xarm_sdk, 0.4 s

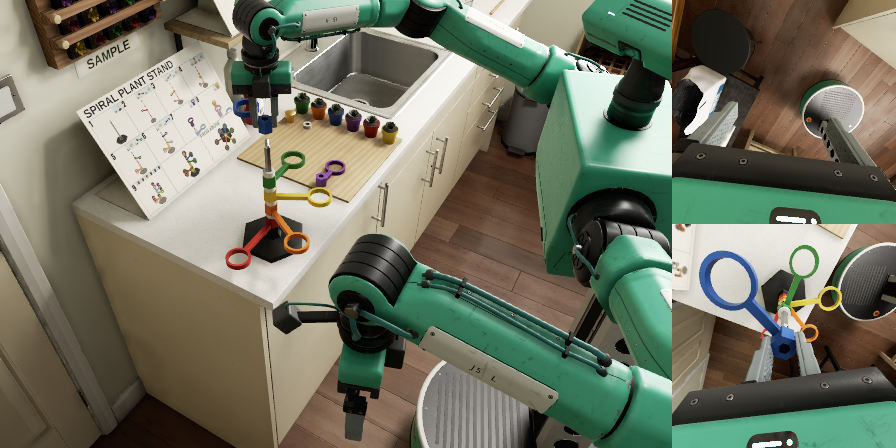R 716 -9 335, 0 0 -100, -97 -24 0, 27. L 436 548 334, 0 0 -100, 0 -100 0, 110. Base. Camera 415 933 979, 11 -72 -69, -98 -18 3
right.set_servo_cartesian([715.8, -8.7, 334.8, 179.9, -0.3, -76.1])
right.set_gripper_position(209)
left.set_servo_cartesian([435.8, 548.1, 334.1, 179.9, 0.1, 0.1])
left.set_gripper_position(850)
base.move(0.0, 0.0, 0.0)

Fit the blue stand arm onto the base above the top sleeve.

right.set_servo_cartesian([715.8, -5.2, 329.8, 180.0, 0.2, -78.6])
right.set_gripper_position(134)
left.set_servo_cartesian([435.5, 546.6, 334.8, 180.0, 0.0, 0.1])
